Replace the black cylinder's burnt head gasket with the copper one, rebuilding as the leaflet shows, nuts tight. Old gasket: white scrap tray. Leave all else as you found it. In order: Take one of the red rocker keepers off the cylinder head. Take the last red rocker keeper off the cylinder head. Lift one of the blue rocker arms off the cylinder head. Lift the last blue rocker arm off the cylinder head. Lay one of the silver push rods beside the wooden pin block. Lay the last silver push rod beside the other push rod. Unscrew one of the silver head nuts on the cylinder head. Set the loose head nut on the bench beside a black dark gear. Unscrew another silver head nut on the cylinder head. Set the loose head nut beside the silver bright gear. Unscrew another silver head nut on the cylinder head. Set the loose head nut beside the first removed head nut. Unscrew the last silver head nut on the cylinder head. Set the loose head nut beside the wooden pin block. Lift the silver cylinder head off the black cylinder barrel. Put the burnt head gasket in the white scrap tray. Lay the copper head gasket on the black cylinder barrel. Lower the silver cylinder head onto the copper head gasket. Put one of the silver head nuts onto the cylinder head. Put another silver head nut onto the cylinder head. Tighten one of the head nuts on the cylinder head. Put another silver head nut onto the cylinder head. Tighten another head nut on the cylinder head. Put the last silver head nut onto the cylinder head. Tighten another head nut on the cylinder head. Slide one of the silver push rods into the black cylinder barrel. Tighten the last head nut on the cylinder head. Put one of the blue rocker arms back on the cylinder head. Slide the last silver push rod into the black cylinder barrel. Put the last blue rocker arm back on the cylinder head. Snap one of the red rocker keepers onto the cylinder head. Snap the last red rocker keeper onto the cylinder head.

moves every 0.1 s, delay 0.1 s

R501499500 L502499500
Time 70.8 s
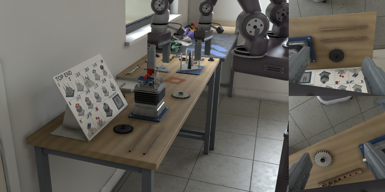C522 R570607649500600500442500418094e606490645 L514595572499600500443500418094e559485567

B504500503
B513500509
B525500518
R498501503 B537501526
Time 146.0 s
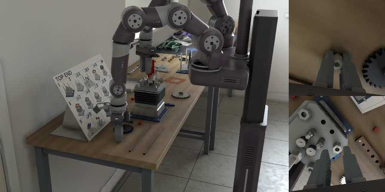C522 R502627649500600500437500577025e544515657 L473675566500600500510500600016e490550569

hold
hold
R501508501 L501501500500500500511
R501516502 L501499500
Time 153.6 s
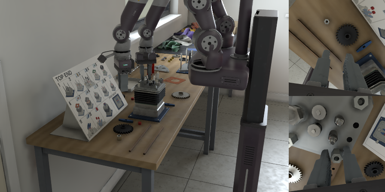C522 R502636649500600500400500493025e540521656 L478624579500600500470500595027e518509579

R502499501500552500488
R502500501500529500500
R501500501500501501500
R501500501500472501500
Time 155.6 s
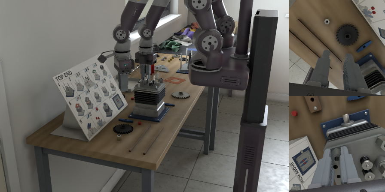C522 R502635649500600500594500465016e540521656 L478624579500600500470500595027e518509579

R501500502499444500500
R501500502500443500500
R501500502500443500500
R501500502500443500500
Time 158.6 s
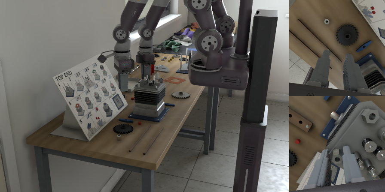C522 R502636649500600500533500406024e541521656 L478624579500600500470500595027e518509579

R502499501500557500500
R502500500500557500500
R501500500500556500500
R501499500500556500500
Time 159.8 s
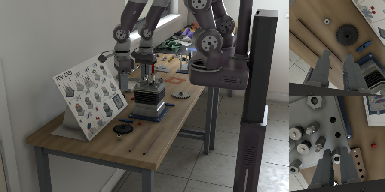C522 R502636649500600500413500548016e541521656 L478624579500600500470500595027e518509579

R501499500499452500500
R501499500499444500500
R501499500499443500500
R501500500499443500500
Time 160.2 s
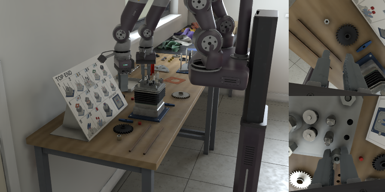C522 R502636649500600501400500491016e541521656 L478624579500600500470500595027e518509579

R501500500499444500500
R501500501499444500500
R502500501499443500500
R502500501500443500500
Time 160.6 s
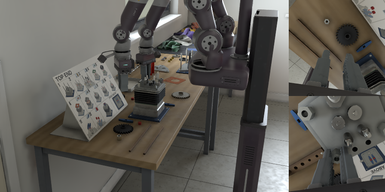C522 R502636649500600500442500419016e541521656 L478624579500600500470500595027e518509579

R502500501500443500500
R502500501500444500500
R502500501500444500500
R502500501500443500500
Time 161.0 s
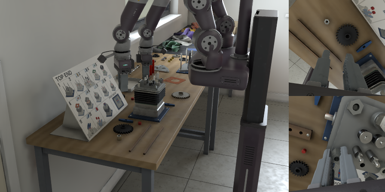C522 R502635649500600500524500403016e541521656 L478624579500600500470500595027e518509579

R502500502500443500500
R502500502500443500500
R501500502500444500500
R501500502500444500500
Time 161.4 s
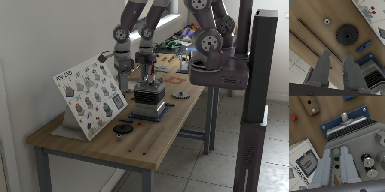C522 R502635649500600500590500456016e541521656 L478624579500600500470500595027e518509579

R501500502500443500500
R501500502500443500500
R501500502500444500500e496499500 Le501500500
R501500502500444500500
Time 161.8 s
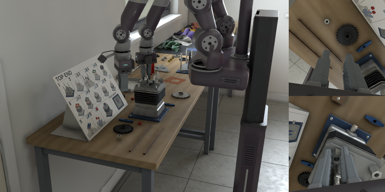C522 R502635649500600500592500539016e541521656 L478624579500600500470500595027e518509579

R500500502500443500500
R500500502500443500500
R500500502500447500500
R500500502500467500500
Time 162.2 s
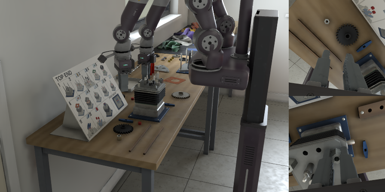C522 R502635649500600500531500595016e540520656 L478624579500600500470500595027e518509579

hold
hold
R500500501500500500500
hold
R500500501500501500510
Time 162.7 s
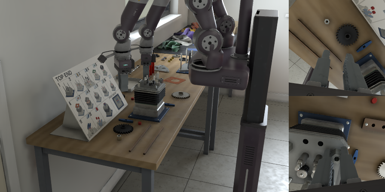C522 R502635649500600500501500600016e540520656 L478624579500600500470500595027e518509579

R500500501500505500508
R500500501500512500500
R501500501500529500500
R502499501500547500500
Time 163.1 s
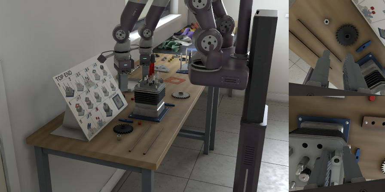C522 R501636649500600500516500599024e540521656 L477624579500600500470500595027e518509579

R502499501500555500500
R502499500500556500500
R501499500500557500500
R501499501500557500500
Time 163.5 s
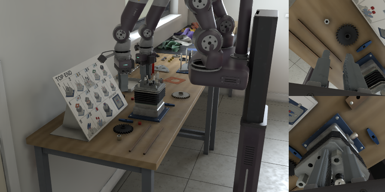C522 R502636649500600500583500556024e540521656 L478624579500600500470500595027e518509579

R501499501500557500500
R502499500500556500500
R502500500500556499500
R501500501500557499500
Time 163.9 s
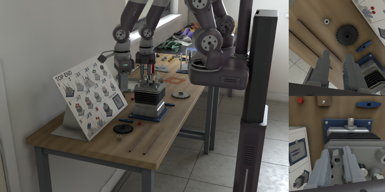C522 R502636649500600500596500473024e540520656 L478624579500600500470500595027e518509579

R501499501500557500500
R501499501501556500500
R501499500500556500500
R501499500500557500500
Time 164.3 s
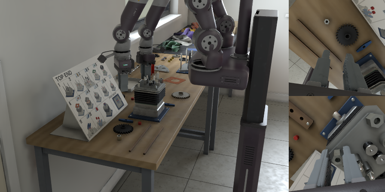C522 R502636649500600500543500410024e540521656 L478624579500600500470500595027e518509579

R502499501500557500500
R501499501500557500500
R501500500500557500500
R501500500500556500500
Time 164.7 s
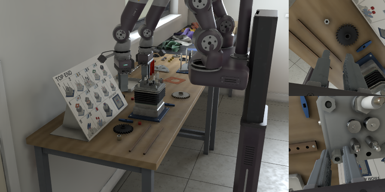C522 R502636649500600500459500409024e540521656 L478624579500600500470500595027e518509579

R502499501500556500500
R502499501500557500500
R501499500500557500500
R501499500500556500500
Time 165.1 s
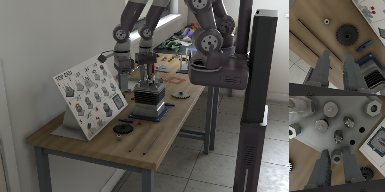C522 R502636649500600500404500472024e540521656 L478624579500600500470500595027e518509579

R501499501501556500500
R501499501501552500488
R501499500500529501500
R500499500500501501500
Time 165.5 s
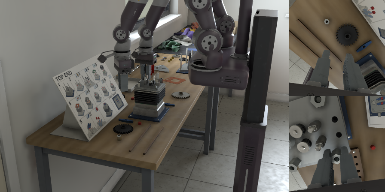C522 R502636649501600500412500547017e540521656 L478624579500600500470500595027e518509579

R500499500500473500500
R500499500499453500500
R501499500499444500500
R501499500499442500500
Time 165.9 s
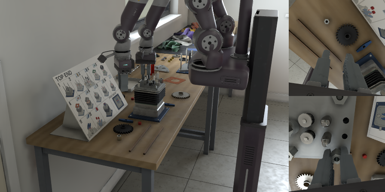C522 R502636649500600500400500502016e540521656 L478624579500600500470500595027e518509579

R501499500499443500500
R501499500499444500500
R502500500499443500500
R502500500499443500500
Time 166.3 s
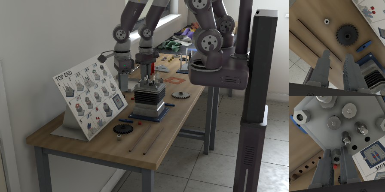C522 R502636649500600500434500425016e540521656 L478624579500600500470500595027e518509579

R502500501500444500500
R502500501500444500500
R502500501500443500500
R502500501500443500500
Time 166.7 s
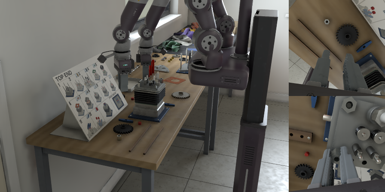C522 R502636649500600500514500401016e540521656 L478624579500600500470500595027e518509579

R502500502500443500500
R502500502500443500500
R502500502500444500500
R502500502500444500500
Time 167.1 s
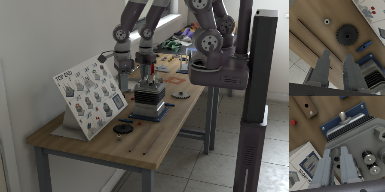C522 R502635649500600500584500446016e540521656 L478624579500600500470500595027e518509579

R501500502500443500500
R501500502500443500500
R501500502500443500500
R501500502500443500500
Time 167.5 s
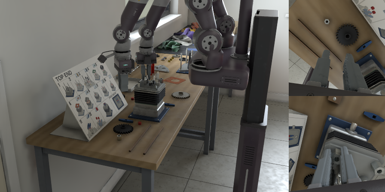C522 R502635649500600500596500529016e541521656 L478624579500600500470500595027e518509579

R501500502500444500500
R500500502500444500500
R500500502500443500500
R500500502500447500500
